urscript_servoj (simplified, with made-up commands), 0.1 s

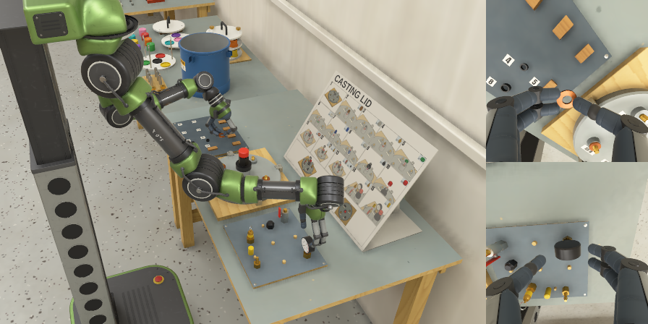R joints 29 27 68 37 -113 69, 562 -418 928, 0 0 -100, 2 -100 0, 63, tips 0 -41 145, 12 40 147, -12 40 146. L joints 10 -2 102 37 -77 120, 499 224 900, 3 -3 -100, 65 -75 5, 16, tips 0 16 129, 12 -17 130, -12 -17 130. Torso joints 734. Base. Camera -10 -1317 1987, 29 74 -60, 93 -36 1
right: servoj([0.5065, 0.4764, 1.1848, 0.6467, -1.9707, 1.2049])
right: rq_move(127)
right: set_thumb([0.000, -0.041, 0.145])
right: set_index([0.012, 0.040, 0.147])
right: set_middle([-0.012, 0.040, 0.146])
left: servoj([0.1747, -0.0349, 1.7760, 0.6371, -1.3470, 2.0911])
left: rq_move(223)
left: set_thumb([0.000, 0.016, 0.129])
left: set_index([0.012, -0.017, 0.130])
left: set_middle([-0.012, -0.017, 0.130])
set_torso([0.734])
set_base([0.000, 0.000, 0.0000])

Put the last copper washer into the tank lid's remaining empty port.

right: rq_move(126)
left: servoj([0.0169, 0.0485, 1.6876, 0.6391, -1.3237, 2.1095])
left: rq_move(253)
left: set_thumb([0.000, 0.013, 0.128])
left: set_index([0.012, -0.015, 0.129])
left: set_middle([-0.012, -0.015, 0.129])
set_base([0.000, 0.000, -0.0004])
